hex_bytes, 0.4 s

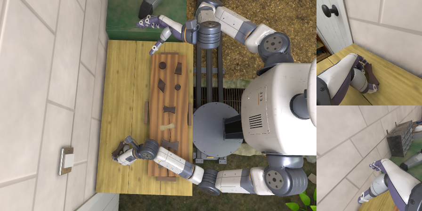R -39 694 367, -83 45 -34, -38 -1 92, 96, tips 15 -12 123, 21 106 124, 4 106 125, -13 107 122, -28 104 102. L -196 1093 -39, -47 81 36, 60 0 80, 46, tips 15 -5 125, 14 -89 125, 7 -43 70, -10 -41 61, -21 -40 55. Base. Camera 1974, 1 98 17, 100 -1 0

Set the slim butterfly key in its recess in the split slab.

80080080080080080000080080080080080080080080080080080080080080080089596A5DD7117DD934ACB8008008008008008008007FF7DC8017FB7DA7F57F67E1800800800
